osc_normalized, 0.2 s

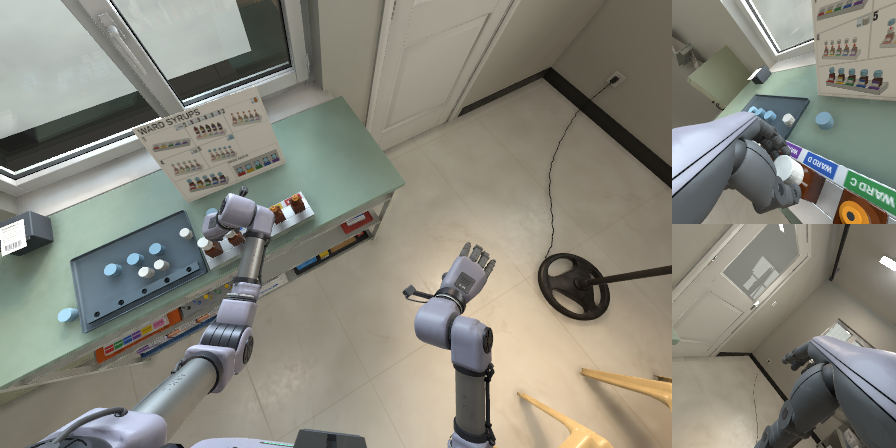R 390 -304 244, 37 -38 -85, 75 -42 52, 96, tips 15 -12 123, 26 105 124, 5 106 125, -16 106 122, -40 102 103. L 463 385 131, 1 -1 -100, 8 -100 1, 38, tips 15 -20 124, 23 -73 125, 5 -73 125, -11 -40 66, -27 -38 59. Base. Camera 216 6 916, 36 4 -93, 10 -99 0

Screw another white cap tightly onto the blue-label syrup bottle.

[0.000, 0.000, 0.000, 0.000, 0.000, 0.000, -1.00, 0.000, 0.000, 0.000, 0.000, 0.000, 0.000, 0.000, 0.000, 0.000, 0.000, 0.000, 0.000, 0.000, 0.000, 0.000, -0.003, 0.002, 0.001, 0.003, -0.005, 0.645, 0.20, 0.000, 0.000, 0.000, 0.000, 0.000, 0.000, 0.000, 0.000, 0.000, 0.000, 0.000, 0.000, 0.000, 0.000, 0.000, 0.000, 0.000, 0.000]
